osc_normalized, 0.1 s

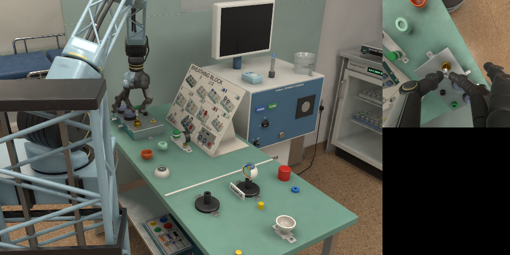R 734 -124 134, 1 5 -100, 18 98 5, 9, tips 0 -18 175, 30 94 176, 0 15 178, -30 94 176. Base. Camera -779 -287 790, 89 -4 -45, -5 -100 0

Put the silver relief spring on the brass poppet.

[0.006, 0.004, -0.010, 0.007, 0.014, 0.000, 1.00, 0.000, 0.000, 0.000, 0.000, 0.000, 0.000, 0.000, 0.000, 0.000, 0.000, 0.000, 0.000, 0.000, 0.000, 0.000]
